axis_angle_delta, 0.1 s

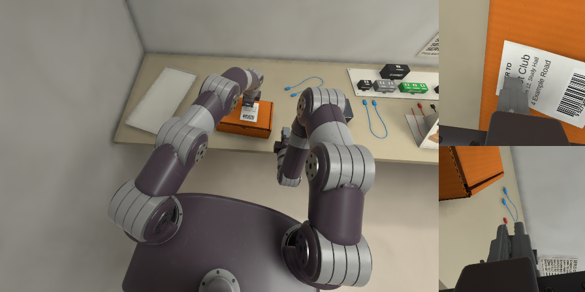R 501 -150 137, 97 4 -25, 25 0 97, 9. L 654 22 88, 30 1 -95, -95 -2 -30, 0. Base. Camera 5 14 832, 47 10 -88, 22 -98 0

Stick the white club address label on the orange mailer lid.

right position: 0.0 0.0 -0.1; rotation: -0.64 0.73 -0.24 0.1; gripper: 0.9
left position: -0.1 0.0 -0.6; rotation: -0.16 0.97 0.20 0.3
base: 0.0 0.0 0.0
